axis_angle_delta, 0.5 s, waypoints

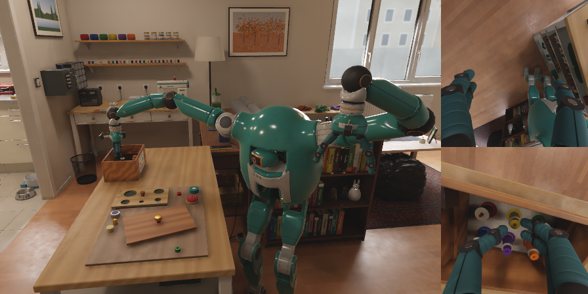R 275 -794 92, 1 -4 -100, -62 -79 3, 20, tips 0 -20 146, 12 18 147, -12 17 147. L 425 324 335, 0 0 -100, 0 -100 0, 126, tips 0 75 145, 12 -74 147, -12 -74 147. Base. Camera 1255 388 662, -82 -46 -34, -49 87 -1

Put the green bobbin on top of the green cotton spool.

right position: 4.3 7.8 6.3; rotation: 0.25 0.10 -0.96 1.5; gripper: 2.9; thumb: 0.0 -0.3 0.0; index: 0.0 0.6 0.0; middle: 0.0 0.5 0.0
left position: 0.0 0.0 0.0
